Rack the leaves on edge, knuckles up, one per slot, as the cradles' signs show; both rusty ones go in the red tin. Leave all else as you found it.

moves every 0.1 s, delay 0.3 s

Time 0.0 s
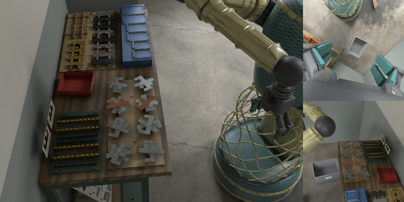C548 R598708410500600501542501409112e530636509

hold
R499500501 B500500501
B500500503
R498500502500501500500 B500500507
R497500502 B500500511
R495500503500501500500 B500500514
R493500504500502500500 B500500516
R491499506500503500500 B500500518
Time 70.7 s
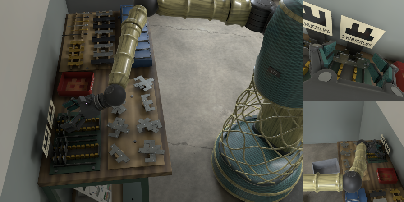C548 R413744445411544489488500599099e493686565

hold
hold
R501502500
R501505499
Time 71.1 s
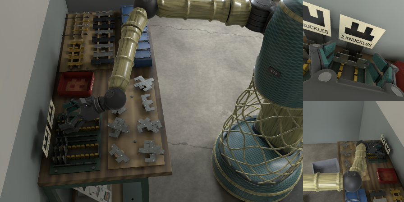C548 R412745445409541490489500599099e493688563

R501509499
R501511500
R501510500
R500507500
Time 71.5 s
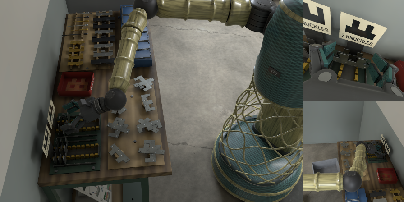C548 R413747444409541490489500599099e493688562

hold
hold
R501499500
hold
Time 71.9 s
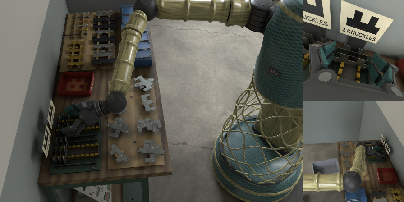C548 R413751445409541490489500599099e493690562

R501500499500500500510
R501500499500500500507
hold
hold
R501499500
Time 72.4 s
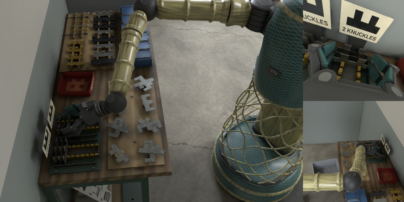C548 R413751444409541490489500599106e493690562

R504495501
R509490501501499499500
R516487500506495496500
R523486499511490493500
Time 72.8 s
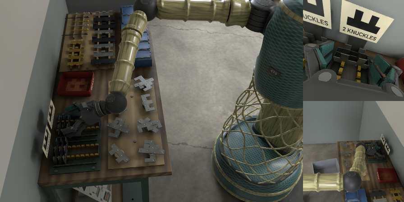C548 R413751445409541490489500599106e493690562

R534486497517484489500e503479515
R546487496522480485500
R554489494525477483500
R558491494526476482500
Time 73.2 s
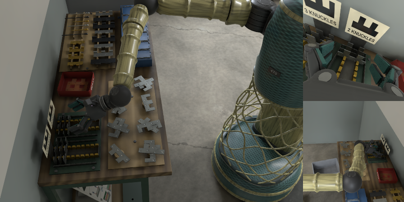C548 R421746445414549486479490597106e493685565

R559494493526476481500
R559495493526477481500e504476489
R559497493526477482500e503481481
R559499493526476482500e503482475
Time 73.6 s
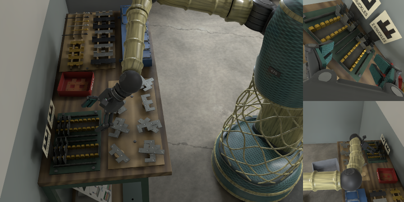C548 R444742443434573483443467575106e495673570

R559500493527476481500e502486468
R559502494527476481500
R557505494528475480500
R553508494528475481500
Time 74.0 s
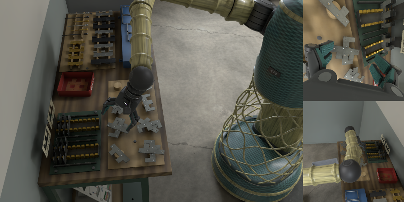C548 R469741441459591496414463535106e497664563

R543510495525478483500
R531511497521482486500
R517510499515487490500
R508508499509492494500
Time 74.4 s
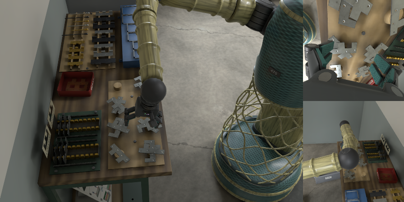C548 R492743439481595523402483489106e498660545

R503504500505497497500
R501501500
R500500500500500500500
hold
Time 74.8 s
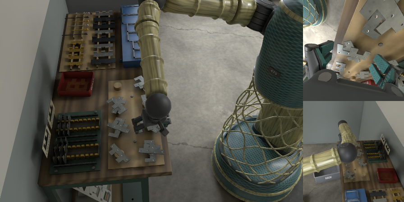C548 R499747438488592538404499471106e500662533

R500501500
R500504500
R500508501500500499500
R500512501e498509498
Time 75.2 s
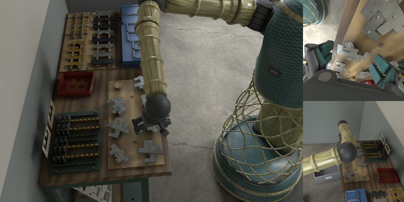C548 R498747438488591539404500471106e500662532

R500515500e498510497
R500513499e498509498
R500509500
hold
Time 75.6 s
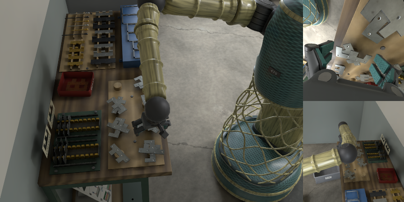C548 R498751439489591539404501471106e499664532

R501501500
hold
hold
R500500500500500500484
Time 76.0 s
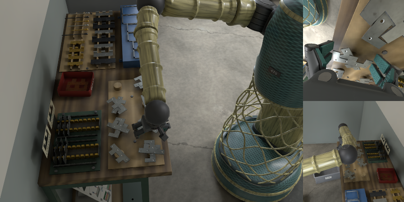C548 R498755439489592539404501471106e499667532

hold
hold
hold
R500499500
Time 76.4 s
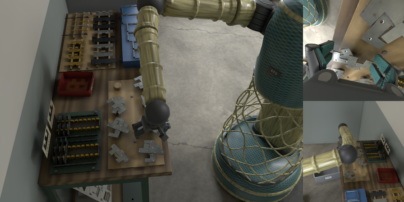C548 R498755439489592539404501471100e499667532

R500496500
R501491500
R501485500
R500480499500501501500
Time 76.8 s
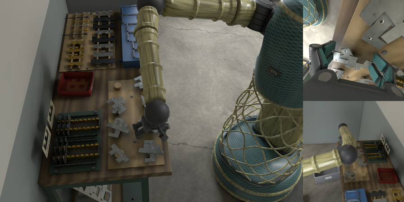C548 R498754439489592539404501471099e499667532

R496479498495505504500
R489481495488511508500
R476482491481517513500
R463483487476522516500
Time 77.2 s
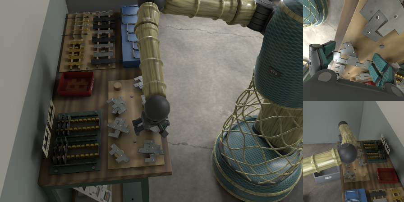C548 R498748438488592538404499472099e499664532

R455487483473524517500e497501528
R449490482472525518500e496506524
R446494482473525519500e497506517
R446495481473524519500e497508511
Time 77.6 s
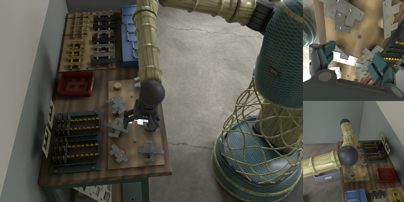C548 R486741434477596515403476503099e499659542

R446498481473523519500e496513505
R445499481473524519500
R445502482474524519500
R446504482474523519500
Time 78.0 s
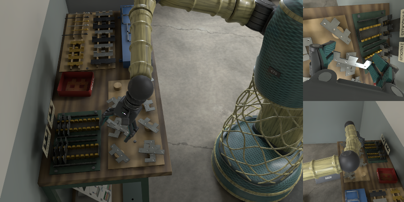C548 R463738425453588491421463549099e498662548

R446506482473524519500
R448508484474524519500e497534474
R457511487477520517500
R468512491481516514500
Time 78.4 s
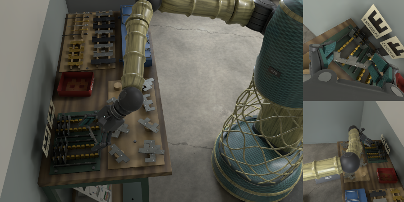C548 R440739418428567482454473585099e496669545

R480509496487512510500
R490507498492508507500
R497505499
hold
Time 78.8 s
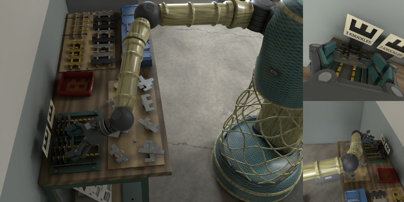C548 R422743413411545487484497599099e495682534

R500500500
hold
hold
R501503500
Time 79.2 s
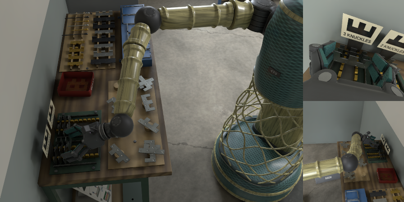C548 R421745412409540490489501599099e496686531

R500506500
R500509500
R500511500
R501510500
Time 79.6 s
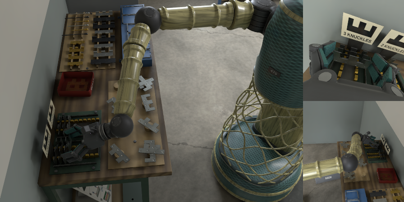C548 R421746412409540490489501599099e496686531

R501507500
hold
hold
hold
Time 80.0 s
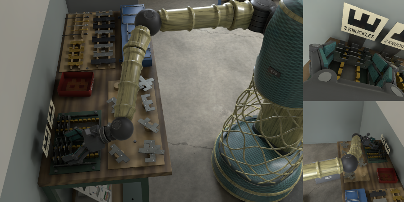C548 R420750412409540490489500599099e496688530

R500500500500500501510
R500500500500500501507
hold
hold
R503497500
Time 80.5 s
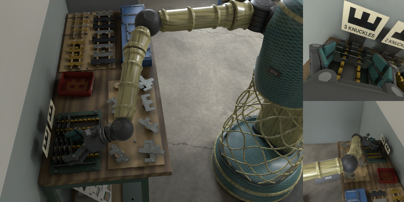C548 R420751412409540490489500599099e496689530

R507492500
R510486501500498500500
R511481502500493501500
R512477505502484504500
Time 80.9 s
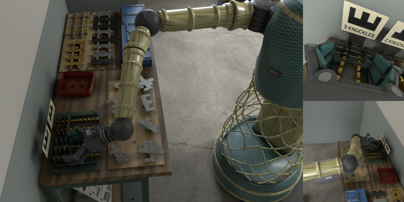C548 R421751412409540490489500599106e496688530

R515477507505472509500
R519478509507464514500
R521482511510462518500
R522486512512462521500
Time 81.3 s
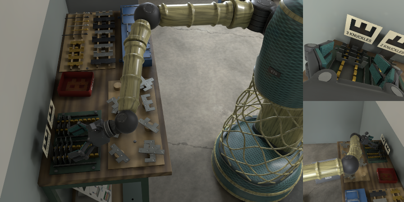C548 R426743413410537479477499597106e495683538

R523488513514463524500
R522491514515465527500
R521493514516468528500
R521496514517470530500
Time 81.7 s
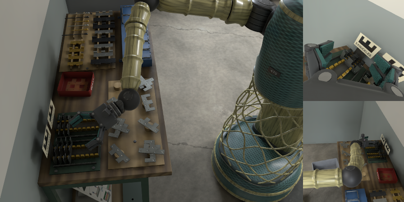C548 R434735418425522438434475571106e494678564

R521497513518471531500
R520499514519472531500
R518500514520473532500
R516502515521474532500e506538527
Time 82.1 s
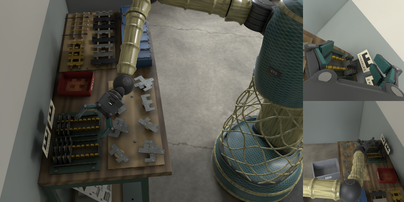C548 R443732423453515413430434526106e496680583

R515502515521475532500
R517501513521475532500
R517503513522475532500e501499503
R516504512523475531500e500491499
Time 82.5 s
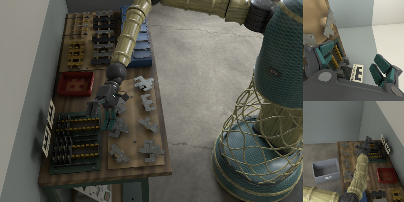C548 R451732429481526405467408481106e499691596

R515507513524475531500e499484495
R515508512525476530500e498478490
R514509512526476530500e498474487
R513511512527476529500e497474482
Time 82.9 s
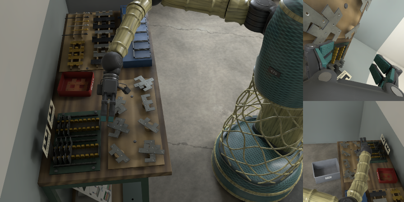C548 R458733436497550414523416451106e500691599

R512514512528477528500e497474479
R511516510527480525500e496478475
R508518508523484520500
R505517505517489512500
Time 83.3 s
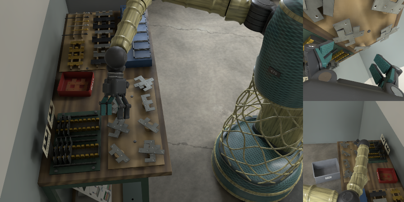C548 R464737441495576436572458445106e499682594

R503515503509495505500
R502510501504499501500
R501505500
hold
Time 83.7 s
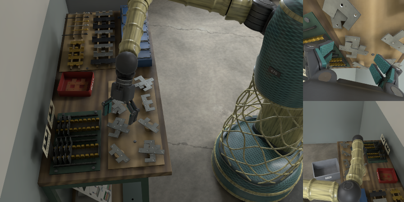C548 R468745445483590460591498458106e498675586

hold
hold
R501504500500499499500
R501508499
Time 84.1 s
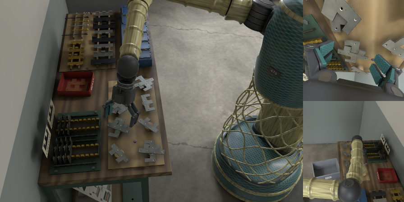C548 R468747445483591463591500459106e497674584

R501513499500500499500
R501516499
R501514500e498509497
R500509500
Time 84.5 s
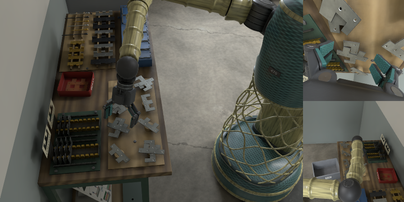C548 R468749445484591463592500460106e497675584

R500504500
hold
hold
hold
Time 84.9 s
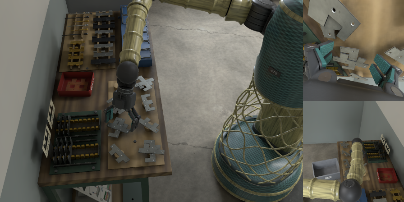C548 R468755445485592463592499460106e497678583

R501500500500500500484
hold
hold
hold
R500499499
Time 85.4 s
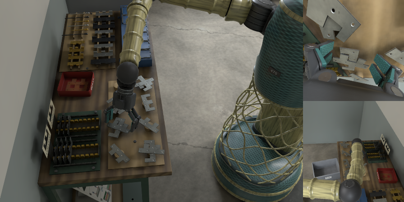C548 R468755445485592463592499460105e497678583

R500496499
R500491500
R501484500
R501480500501499500500
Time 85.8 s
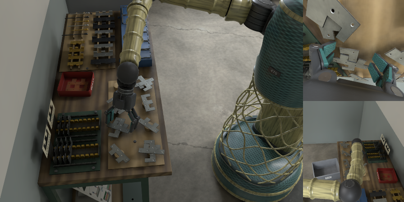C548 R468755445485592463592499460099e497678583

R498481500506492498500
R495485500512484496500e497494479
R487487500519475496500e495493463
R480488501525468497500e495488447
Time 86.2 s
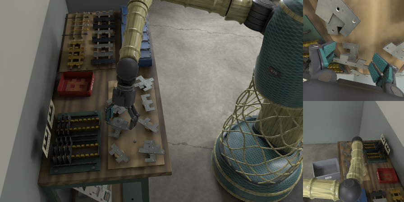C548 R468750445485592463592499460099e497675583

R474488501528464499500e497485438
R471490501530463503500e501484435
R467492501529462508500e504483438
R465493501528462513500e507482448
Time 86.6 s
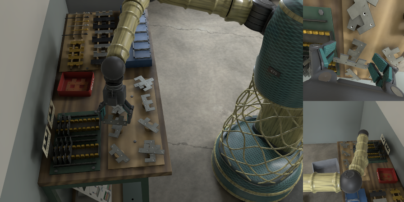C548 R463744446499599485600500494099e496671570

R464494501526462517500e507484460
R463496501524462520500e507485473
R461498500521462523500e506485488
R461499499517462525500e504487501
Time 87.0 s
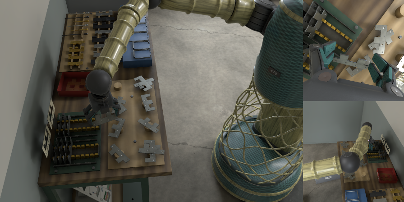C548 R449740446487596523587500549099e497665545

R462501499513462527500e501491514
R464503499510462528500e499494523
R471506498506467525500e498498525
R479507497502473520500e497504524
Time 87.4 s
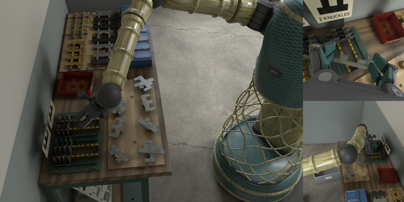C548 R432740446443576531548500588099e499659538

R487506497501481514500e497507519
R494505499500488509500
R498503499499494504500
hold
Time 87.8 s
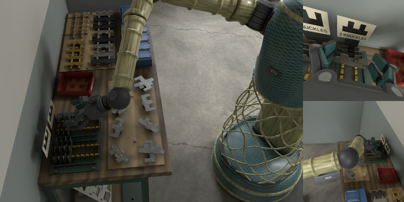C548 R419742445412548502502500600099e499658547

hold
hold
R499504501501499500500
R498509501501498501500
